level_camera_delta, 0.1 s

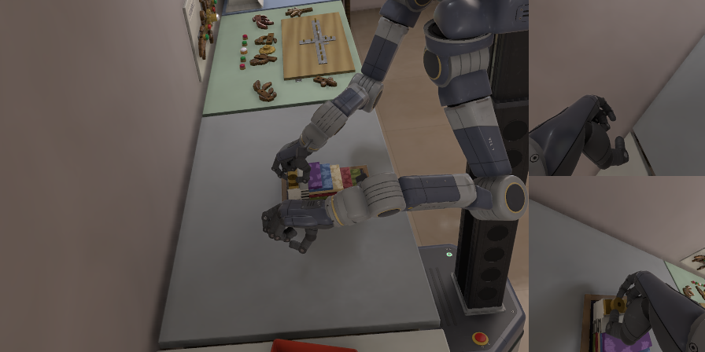R -44 884 1141, 0 100 0, -87 0 50, 12, tips 18 28 106, 18 65 108, 6 45 63, -10 43 56, -22 42 51. L -73 752 774, -54 84 -9, 82 49 -30, 18, tips 17 -24 107, 17 -70 108, 6 -44 74, -10 -40 66, -21 -39 60. Base. Camera 944, -8 60 80, 99 14 0

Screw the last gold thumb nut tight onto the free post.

R500500501500525500488t500502499i500497499m500499500r500500500l501499501 L500500500500500500501t500500500i500500499m500500499r500500500l500500500 B500500500
